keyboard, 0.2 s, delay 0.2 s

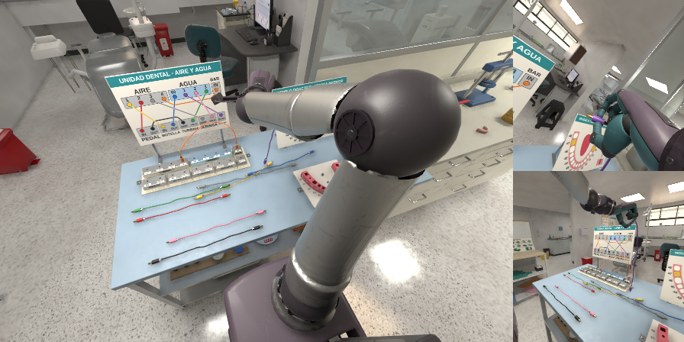R 9 369 657, 12 76 64, 11 -65 75, 2, tips 18 34 106, 19 58 108, 7 45 62, -10 43 55, -22 42 50. Base. Camera 1605, 0 77 64, 100 0 0

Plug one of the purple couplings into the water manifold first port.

> x2
